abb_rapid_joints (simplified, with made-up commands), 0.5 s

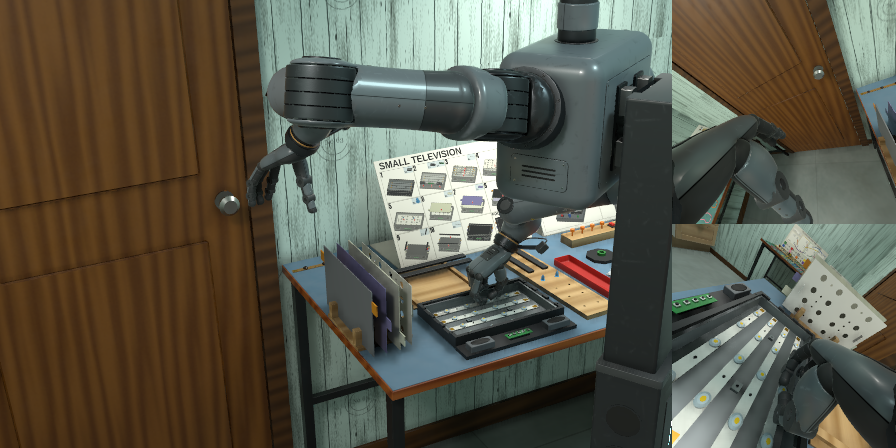R joints -20 31 -12 94 68 -49 -73, 339 -282 10, 2 3 -100, 52 85 4, 2, tips 17 32 107, 25 55 110, 6 45 63, -14 43 56. L joints 83 86 -86 118 -116 54 -118, 529 199 402, 0 1 -100, -100 0 0, 96, tips 17 13 122, 29 -106 123, 6 -107 125, -18 -107 121. Torso joints 865. Base. Camera -432 1310 968, 56 -73 -39, -81 -59 -5
T_ROB_R: MoveAbsJ [-19.6,31.3,-12.4,94.2,67.5,-49.4,-72.8], v10, fine, tool0;
T_ROB_R: g_MoveTo 1.7;
T_ROB_R: Set_thumb [17.1,31.9,107.4];
T_ROB_R: Set_index [24.7,55.4,109.5];
T_ROB_R: Set_middle [5.6,44.9,63.3];
T_ROB_R: Set_ring [-13.5,42.5,56.2];
T_ROB_L: MoveAbsJ [83.2,85.6,-86.5,117.8,-115.7,54.3,-117.6], v10, fine, tool0;
T_ROB_L: g_MoveTo 96.0;
T_ROB_L: Set_thumb [16.9,12.7,122.0];
T_ROB_L: Set_index [29.1,-106.0,123.5];
T_ROB_L: Set_middle [5.6,-106.9,124.6];
T_ROB_L: Set_ring [-18.0,-107.0,121.0];
Set_torso [865.4];
Set_base [0.0,0.0,0.0];

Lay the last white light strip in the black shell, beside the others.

T_ROB_R: g_MoveTo 8.5;
T_ROB_R: Set_thumb [17.1,26.2,107.9];
T_ROB_R: Set_index [25.2,62.3,109.1];
T_ROB_R: Set_middle [5.6,44.4,65.8];
T_ROB_R: Set_ring [-13.5,42.0,58.6];
